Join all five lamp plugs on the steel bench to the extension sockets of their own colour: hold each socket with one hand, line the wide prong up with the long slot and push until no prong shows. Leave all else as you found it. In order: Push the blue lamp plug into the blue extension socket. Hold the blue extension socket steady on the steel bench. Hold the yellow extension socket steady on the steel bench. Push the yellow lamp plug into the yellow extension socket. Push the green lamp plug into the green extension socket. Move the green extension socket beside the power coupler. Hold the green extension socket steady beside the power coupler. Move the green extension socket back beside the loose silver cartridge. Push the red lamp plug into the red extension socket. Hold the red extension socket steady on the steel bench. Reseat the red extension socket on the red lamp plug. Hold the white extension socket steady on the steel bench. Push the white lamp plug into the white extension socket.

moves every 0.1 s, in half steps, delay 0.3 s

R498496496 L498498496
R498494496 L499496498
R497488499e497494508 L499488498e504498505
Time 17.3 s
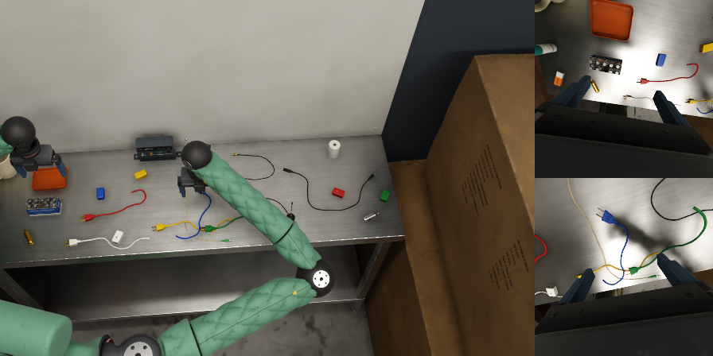C558 R453879468500600500600500504110e540878395 L332858471500600500600500504110e224858439

R497478499e497486508 L497480497e504488505
R497470497e496478506 L497472497e503480503
R498464496e495474509 L498464496e506474504
R499454498e496470511 L498456496e507470506
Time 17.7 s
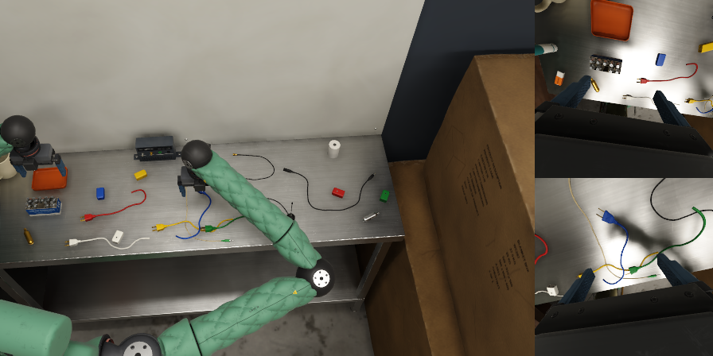C558 R453877468500600500600500504110e540876395 L332856472500600500600500504110e224856440

R497448499e494460511 L499448498e507460506
R497452497e495460509 L497452499e507462506
R497454497e497460508 L497454497e504462505
R498454496e496460506 L498454496e504462505
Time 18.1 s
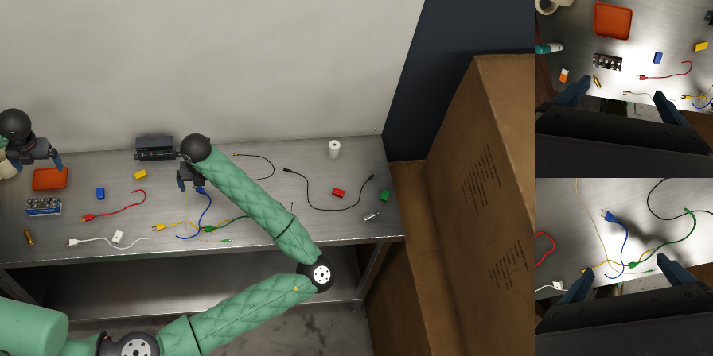C558 R453868468500600500600500504110e540868396 L332847472500600500600500504110e224847440

R498452496e496460506 L498454496e504462505
R499450498e497458508 L499452498e507462506
R497456499e497460508 L497456499e504464505
R497452497e495460509 L497452497e504462505
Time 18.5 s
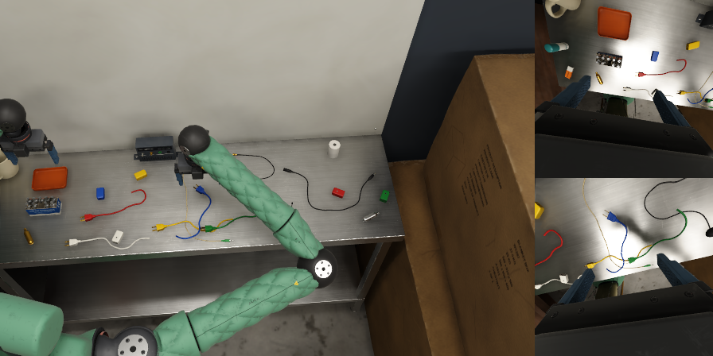C558 R453860467500600500600500504110e540861396 L332838471500600500600500504110e224840440

R497450497e495460509 L497452497e504460505
R497450497e495458509 L498450496e506460504
R498464496e496468506 L498464496e504472505
R499462498e497468508 L498462496e505472506
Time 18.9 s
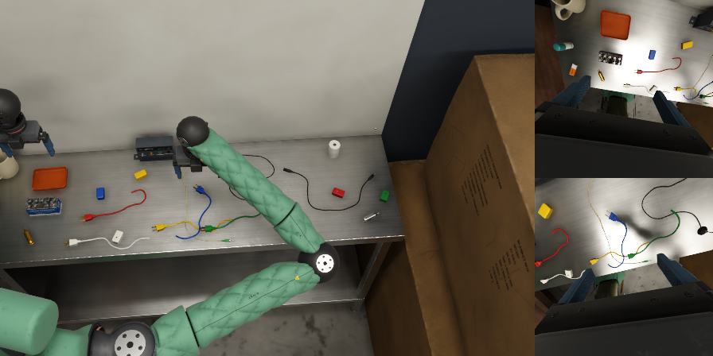C558 R453850468500600500600500504110e540852396 L332828472500600500600500504110e224830440

R497454499e495462509 L499456498e504464505
R497454497e497462508 L497456499e504464505
R498456496e497462508 L497456497e504466505
R498454496e497462508 L498456496e506464504
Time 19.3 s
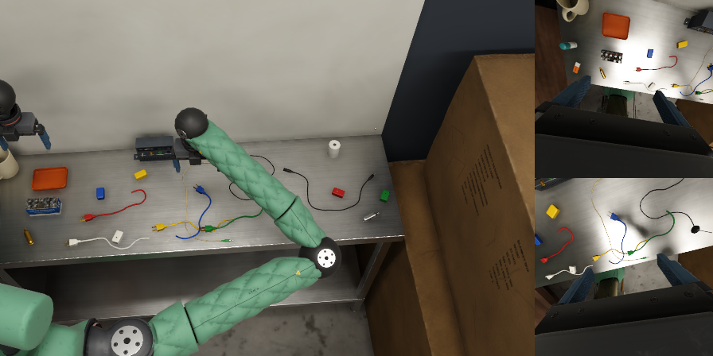C558 R453840468500600500600500504110e540840396 L332818472500600500600500504110e224819439

R497460497e495468509 L498462496e506470504
R497468499e495476509 L497468497e505478506
R497460499e495468509 L497460497e505470506
R497454497e497460508 L498454496e505462506
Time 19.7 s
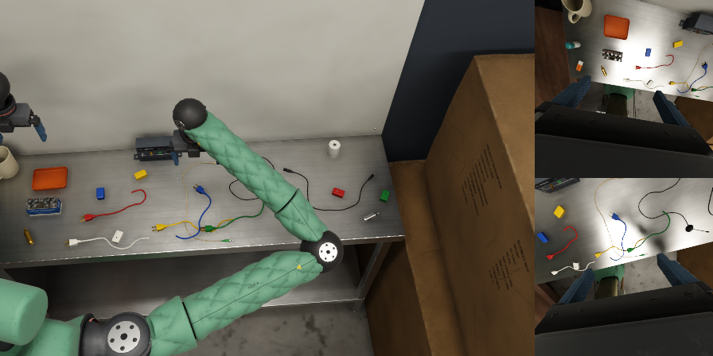C558 R453831467500600500600500504110e540831395 L332810471500600500600500504110e224810439

R498452495e496458506 L498454496e507462506
R498454496e495462509 L498456496e507466506
R499456498e495464509 L497458497e507466506
R497456499e495462509 L497456497e504464505
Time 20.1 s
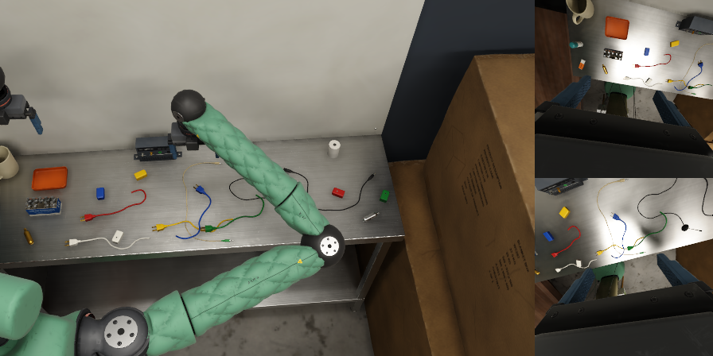C558 R453822468500600500600500504110e540822395 L332801472500600500600500504110e224801439

R497458497e497462508 L497458497e504466505
R497462497e496466506 L498464496e504470505
R498470496e498472505 L498472496e504476505
R498480496e496482506 L498480496e505486506
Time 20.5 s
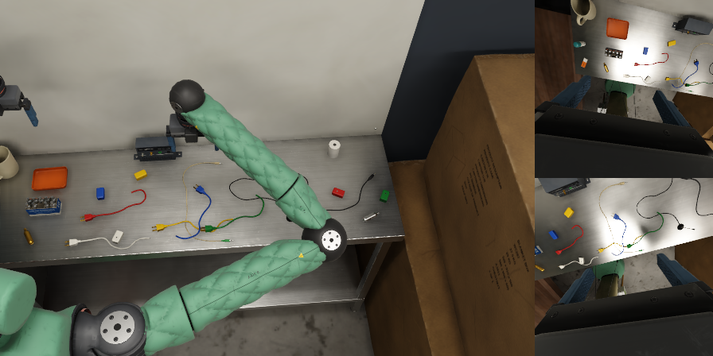C558 R453813468500600500600500504110e540813395 L332792472500600500600500504110e224792439

R497488497
L497496499
hold
hold
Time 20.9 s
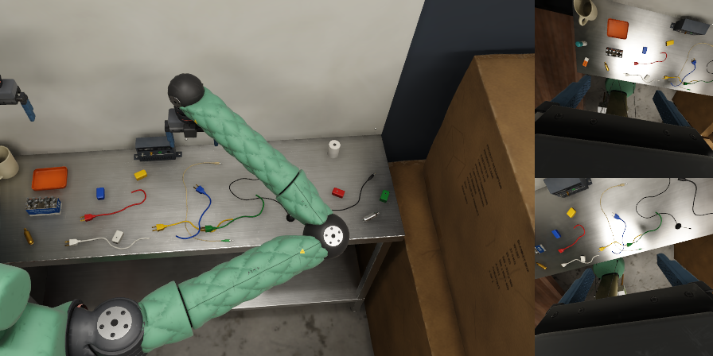C558 R453809468500600500600500504110e540808395 L332788471500600500600500504110e224788439

hold
R502516505500516500460e503494497 L507522497506500499460e495488494
R505540517503534501460e506494489 L517552499513498501460e486468482
R508560527503550503460e505510491 L524576500519496503460e486454478
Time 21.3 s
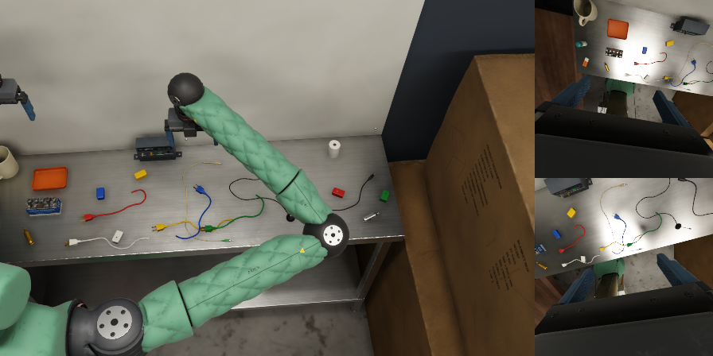C558 R453809468500600500600500504110e540808395 L332788472500600500600500504110e224788439

R508570533502562504500e501522497 L528590503523496503460e494468487
R512578536502568504460e502524499 L529600507526496504476e504502505
R510578537502570505476 L529604507526496504500
R509574535502568505500 L530598504525498502500
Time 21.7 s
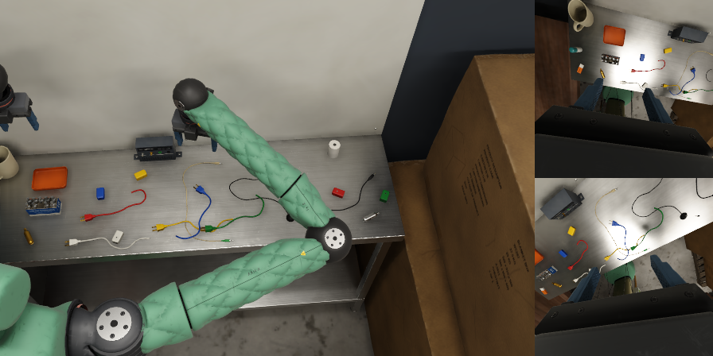C558 R454820473499600501597502475078e542808392 L337802472498599510600501506070e221781436

R509578535502570505500 L529600502527498501500
R508574532500570504500 L528596503527496501500e527544527
R508576532501570506500 L531600501527496501500e535544530
R510576533501570506500 L531600501527498501500e538550531
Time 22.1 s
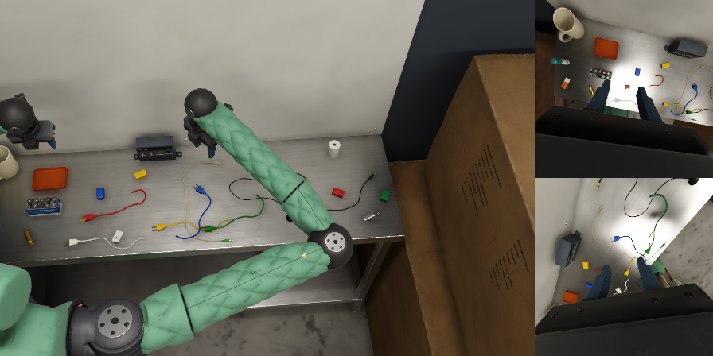C558 R457838481496600503571505429046e543813390 L344825474494596529600503509046e223784438

R511580535501570506500 L530602504527496501500e541554532
R509578535499568507500 L530600504525496502500e548554533
R508580533499570507500 L529606502525498502500e550562533
R510580533499568507500 L528604503525498502500e551568530
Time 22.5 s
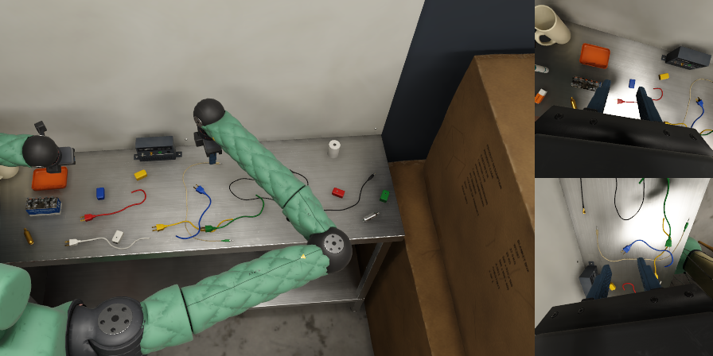C558 R460858490493600505518506402046e542819389 L352850476492587549599502513046e231795445

R509578531499564507500 L526600504524498500500e549564526
R508572527499558507500e491522515 L523594503522498501500e550564524
R505564522499550507500e488532516 L520582500520498500500e546558519
R503554516500538504500 L516570497515498500500e537554514
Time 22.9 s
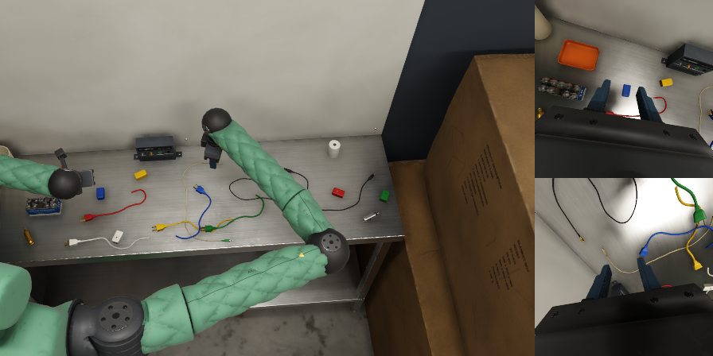C558 R462875497491599507472504404046e542823390 L358871477489577562599502515046e239805450

R502546510499528503500 L511556500511498500500e528546509
R501526508501516502500 L504536500506500499500e522526505
R498518501500508500500 L499522498e514514502
R497506499 Le504512500
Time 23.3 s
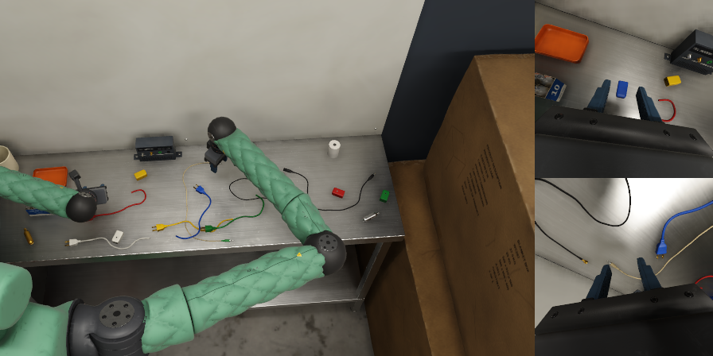C558 R464889502489599509441501419046e540828392 L363889478488568572599500517046e248817454

L499500498500500500500
L499498498
hold
hold
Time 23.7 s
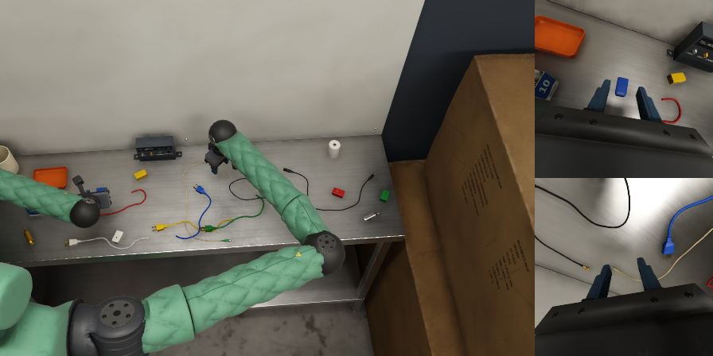C558 R464893503490599509436500423046e540830392 L363893478488567573599500517046e250821455

hold
R498494496 L497496497
R496492495 L496494495
hold
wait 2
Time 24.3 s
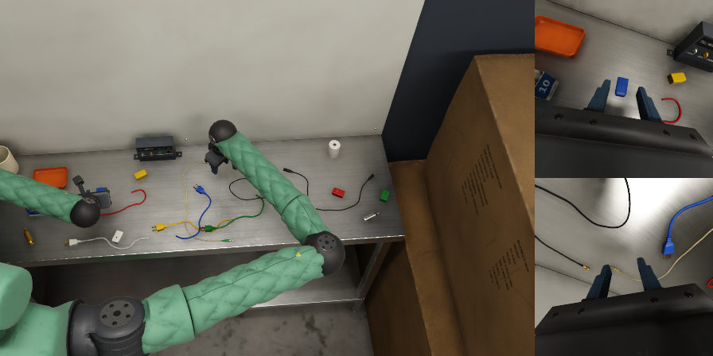C558 R464892503490599509436501423046e540830392 L363893478488567573599500517046e250821455

R475498469500500500491 L499510503500500500491
R452502442 L497522508
R443514431500502500500 L497528512
R442530434 L496532515e509516500
R456542450498502501500 L497532512
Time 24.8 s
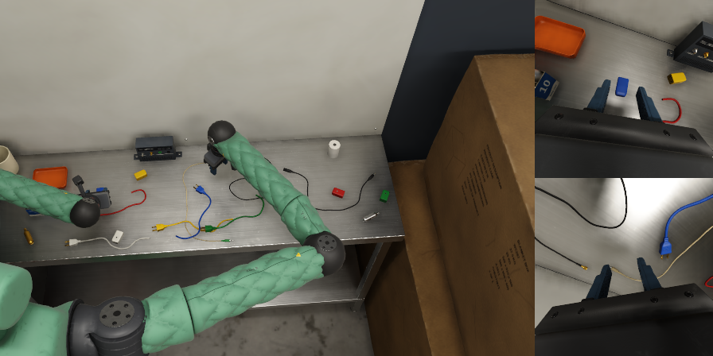C558 R460893498490599509436500423046e541830390 L363895478488567573599500517041e250823455

R471546469 L496526511
R485538485 L498518505
R493524494 L497508503
R497508497 L498500501
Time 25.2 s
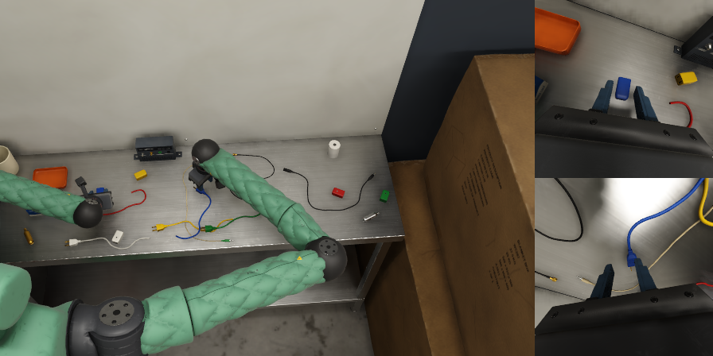C558 R451899487490599509435500424037e541832389 L362901481488567573599500517037e250825455

L499498498503500501500
hold
R499496498500500500463 L498498496500500500463
hold
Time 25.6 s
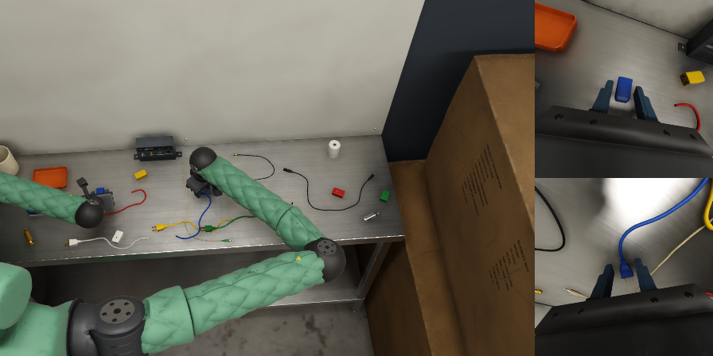C558 R449905486489599509435500424037e541834389 L362904483488567573599500517037e251827454

L497496499
hold
hold
hold
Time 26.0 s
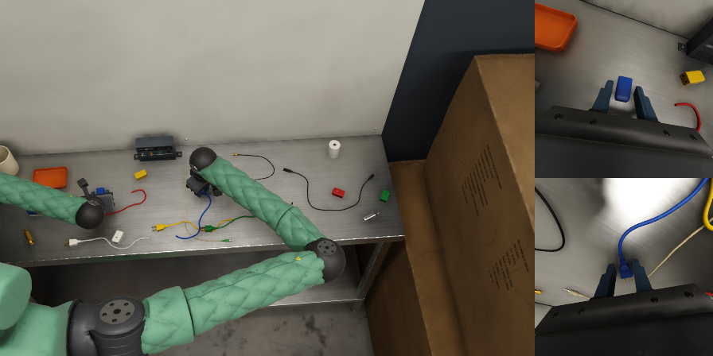C558 R449905486489599509435500424021e541834389 L362904483487567574599500517036e251827454

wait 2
R497460497 L498464496e499482503
R495422498501496502500 L501426493501500497500e493458503
R488392497503490507500 L505392487502500490500e484450498
R479376496505482515500 L511374480502500484500e478452495
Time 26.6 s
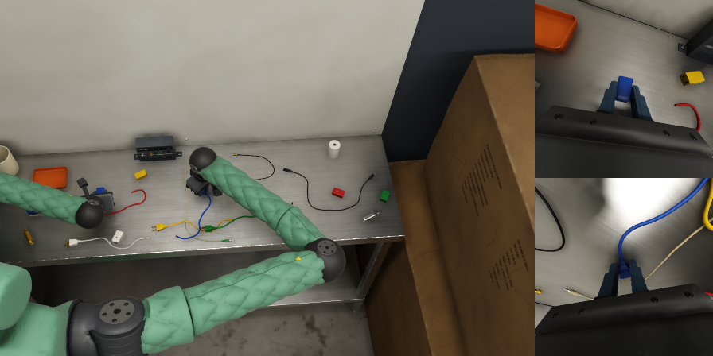C558 R449902486489599509435500424020e541833389 L362901483487567574599500517024e250825454

R471374498509470525500 L516372473501500473500e469462490
R464378498515460533500 L523372468502500464500
R457388497522454539500 L526376464502502455500e461484482
R455400496528450544500 L531384462500502452500e462490484
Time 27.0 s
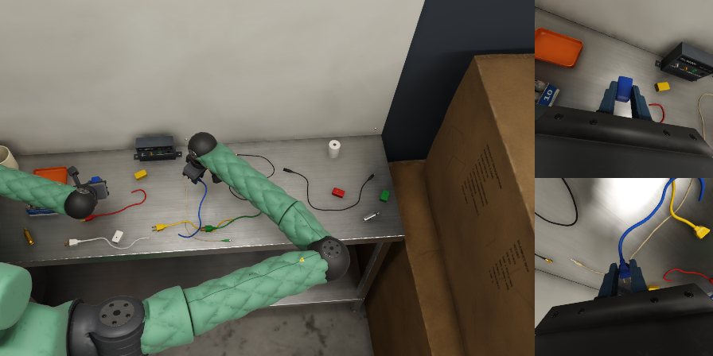C558 R446881485480598510444497417020e542828387 L364880480494567574598491516024e247816454

R452412495536450545500 L532396459498502451500e467506484
R451420493539452544500 L534406459495502450500e472522486
R449430494544456544500 L533418461492504449500e474530485
R448438492546458545500e503520488 L533426461491504449500e477534488
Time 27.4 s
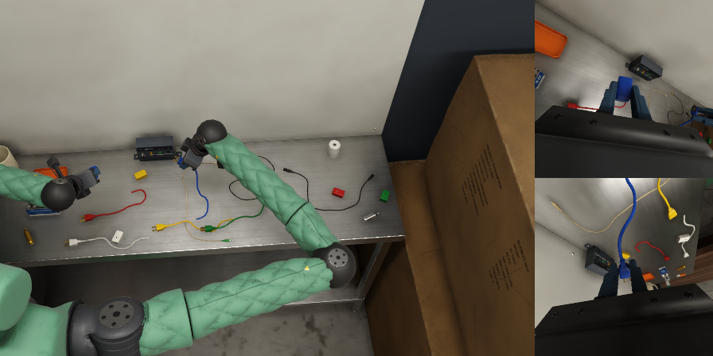C558 R437858485449585514477502403020e545824382 L371854472517565574590459516024e238811450

R450444492548464544500 L534430463489504450500e483540490
R452446491552470543500 L535432465487506451500e487542490
R448452486557472545500 L536438462482508451500e491552491
R448452486559478544500 L537440464481508452500e501556493
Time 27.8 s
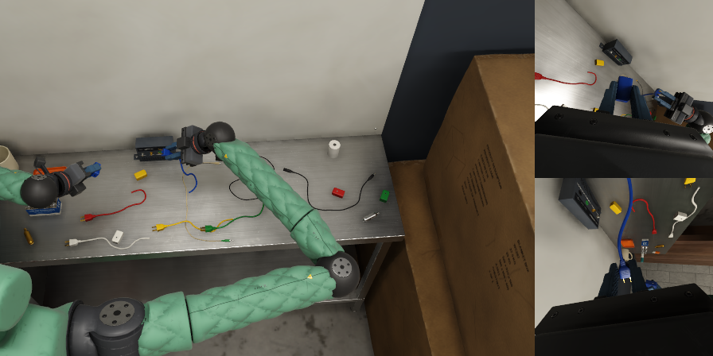C558 R425842484417554516505536407020e547825375 L379834463545557569565427519024e232817447

R449456483558484542500 L536448468480508456500e505556496
R447460480555488541500 L537454470479508459500e508558499
R448464477549492537500 L536460477481508462500e517556499
R453466473542498531500 L534468487484508470500
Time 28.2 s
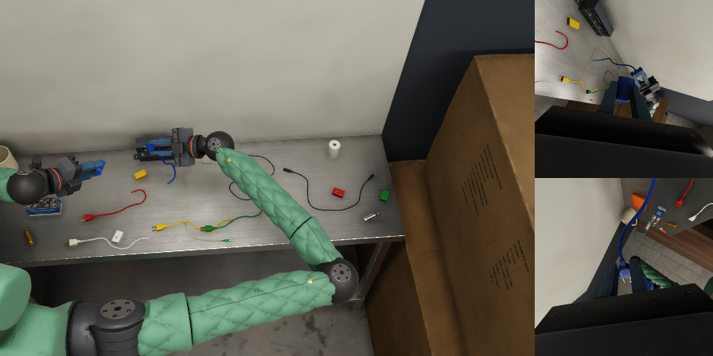C558 R414832480403518516502574432020e547833374 L388821455567547558538412528024e232827446

R459470466529500522500 L530478498488506479500
R465474461517500514500 L526488504492504488500
R476480467 L517498510497502493500
R487488475503500501500 L508502512
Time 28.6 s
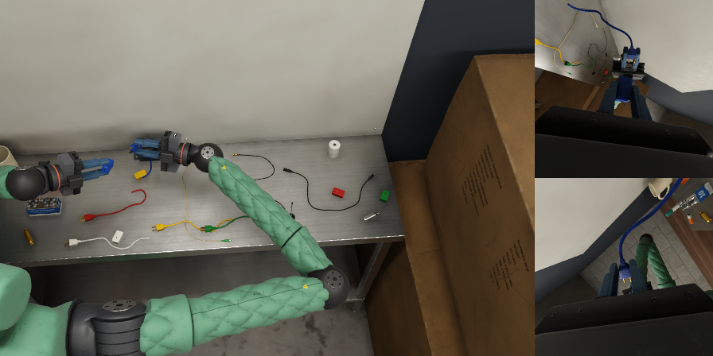C558 R405824475401491514486589458020e543848375 L395815453579537549519409538024e236836446

R492492486 L501500506
hold
hold
hold
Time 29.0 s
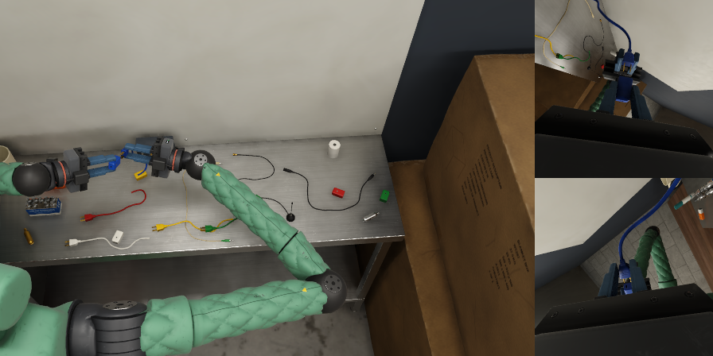C558 R401822470402488514483591461020e543850374 L398815455581535548517409539024e238839447

hold
hold
L497498497
hold
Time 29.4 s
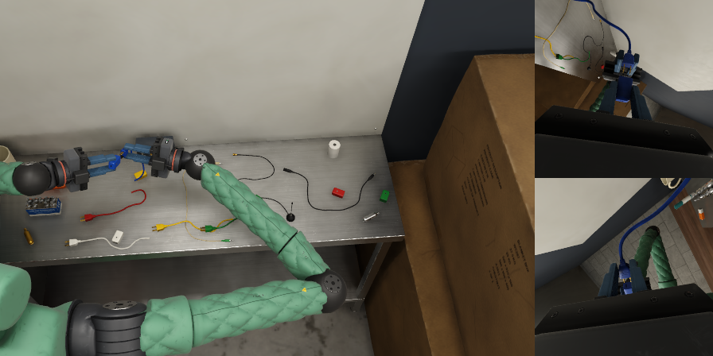C558 R401822470402488514483590461020e543850374 L398815456580535548517409539024e238839447

hold
hold
hold
hold
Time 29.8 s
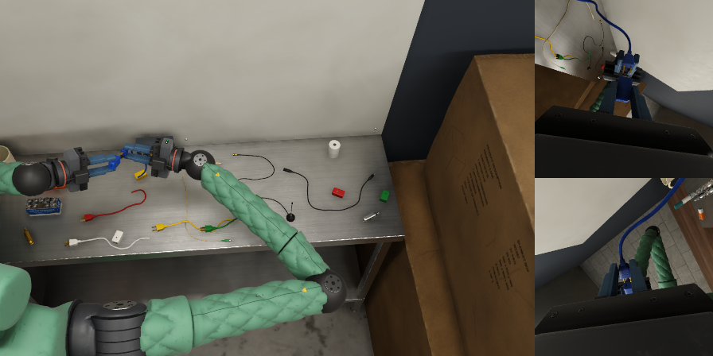C558 R401822470402488514483590461020e543850374 L398815455580535548517409539024e238839447

hold
hold
hold
hold
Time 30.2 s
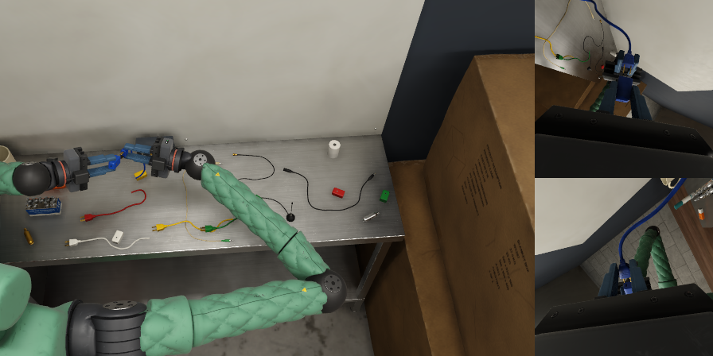C558 R401822470402488514483590461020e543850374 L398815456580535548517409539024e238839447

hold
hold
hold
hold
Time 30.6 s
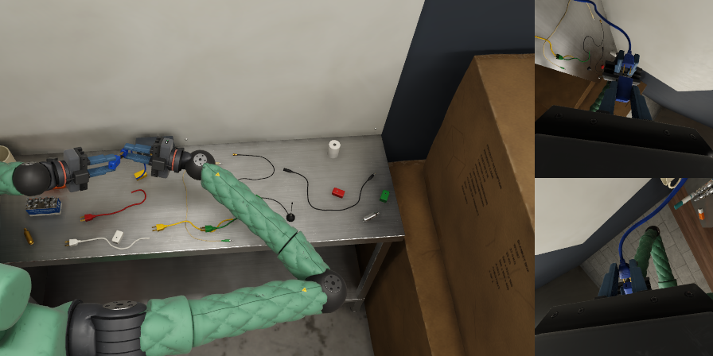C558 R401822470402488514483590461020e543850374 L398815456580535548517409539024e238839447

hold
hold
R494494492504490505500
R491490489508482508500
R491492489506486504500
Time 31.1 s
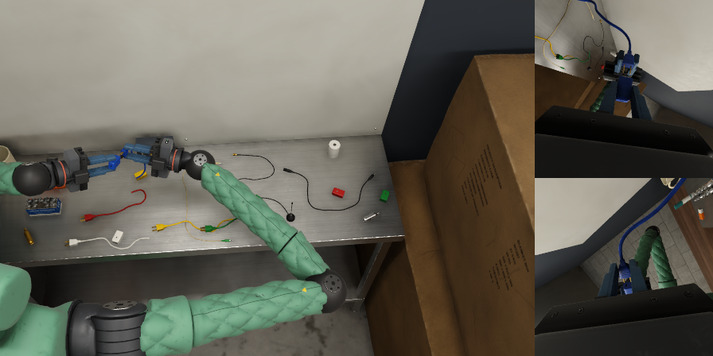C558 R401822470402488514483590461020e543850374 L398815456580535548517409539024e238839447

R492492488
R494492487
R495492485
R495490483
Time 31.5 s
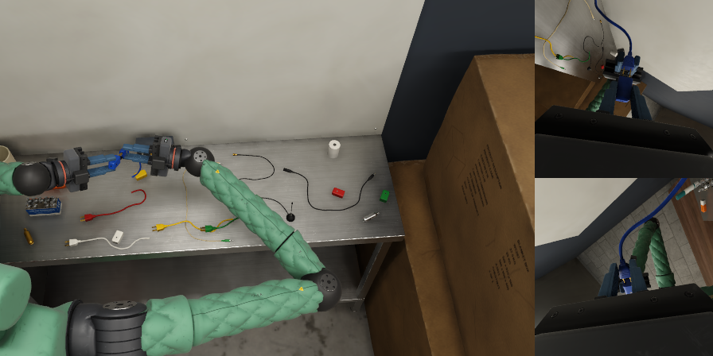C558 R400821469401484504484591463020e540855377 L398815456580535548517409539024e238839447

R495490483
R493492485
R493492490501498502500
hold
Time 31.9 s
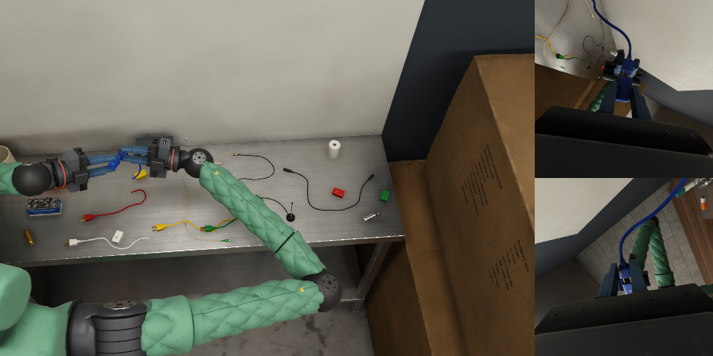C558 R400820466401484505484591463020e541853376 L398815455581535547517409539024e237839446

hold
R497496497
R498500505
R500504511
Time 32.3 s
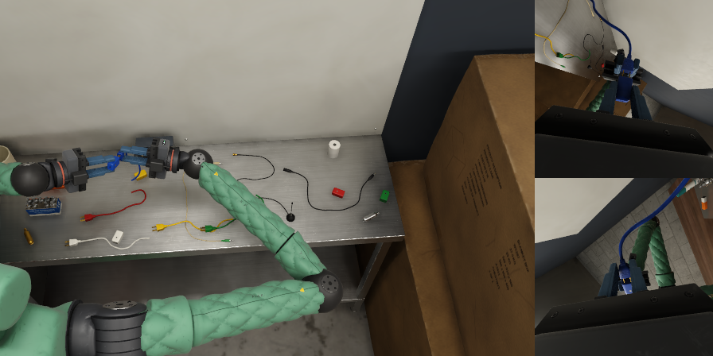C558 R400820466401484505483591463020e541854376 L398814454581535547517409539024e237839446

R502506514
hold
R498498501
hold
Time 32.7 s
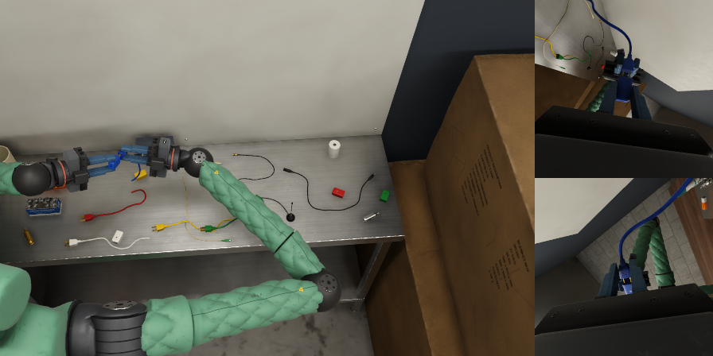C558 R400820468401484504483591463020e540855377 L398815456580535548517409539024e238839447

hold
R495496494502488505500
R491494491502476510500
R491492491501482508500
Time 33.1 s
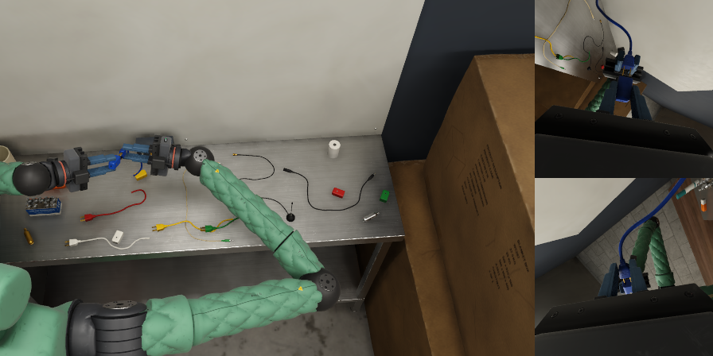C558 R400821469401484504483591463020e539856377 L398815455580535548517409539024e238839447

R493492490
R495490483500498500500
R496490480
R495492485
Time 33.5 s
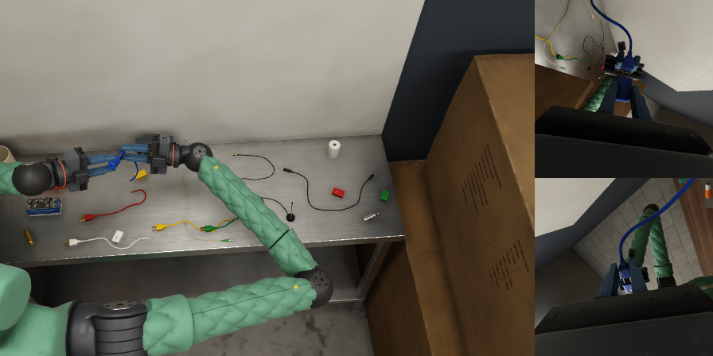C558 R399821468403479493483591462020e535862381 L398815456580535548517409539024e238839447

hold
hold
hold
R496494491
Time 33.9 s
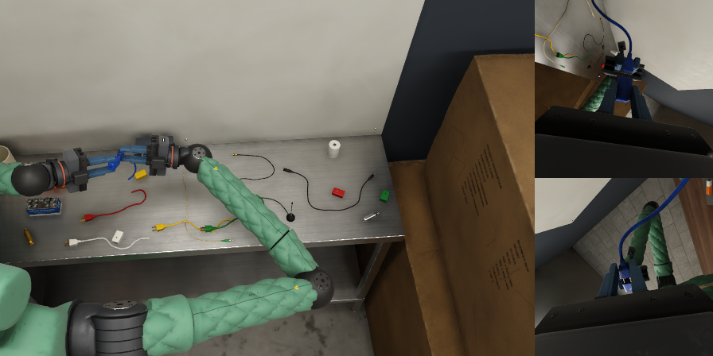C558 R399820466403479493483591462020e536861380 L398814454581535547517409539024e238839447

hold
hold
hold
hold
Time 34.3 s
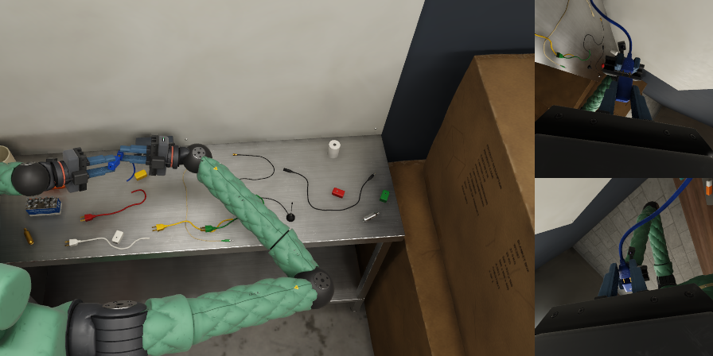C558 R399820466403479493483591462020e536861380 L398815455581535547517409539024e237839446

hold
hold
hold
hold
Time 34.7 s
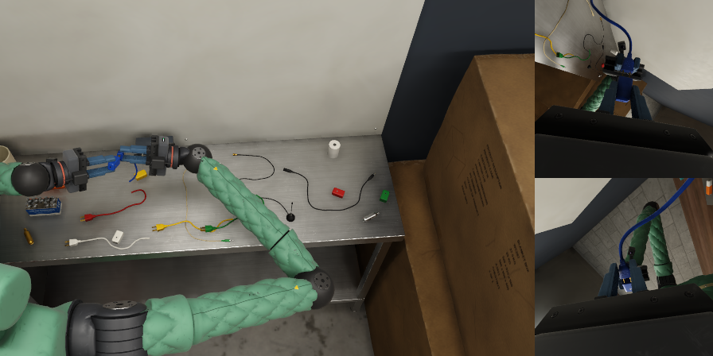C558 R399820466403479493483591462020e536861380 L398815454581535547517409539024e237839446

hold
hold
hold
R497498499e494504511
